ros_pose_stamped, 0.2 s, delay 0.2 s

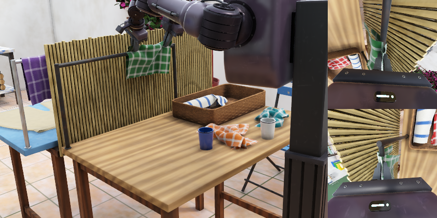R 693 -300 362, 53 -6 -85, -84 11 -53, 6. L 720 -115 362, 47 -33 -82, 84 -11 53, 5. Camera -448 1068 583, 62 -72 -29, -77 -64 -5
right_pose: {position: {x: 0.6933, y: -0.3002, z: 0.3617}, orientation: {x: -0.633, y: 0.722, z: -0.206, w: 0.187}}
right_gripper: {position: 0.0057}
left_pose: {position: {x: 0.7201, y: -0.1146, z: 0.3616}, orientation: {x: 0.740, y: 0.600, z: 0.085, w: 0.290}}
left_gripper: {position: 0.0047}

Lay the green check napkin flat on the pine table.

right_pose: {position: {x: 0.6925, y: -0.3006, z: 0.3608}, orientation: {x: -0.630, y: 0.725, z: -0.207, w: 0.186}}
right_gripper: {position: 0.0064}
left_pose: {position: {x: 0.7195, y: -0.1145, z: 0.3621}, orientation: {x: 0.740, y: 0.600, z: 0.086, w: 0.290}}
left_gripper: {position: 0.0044}
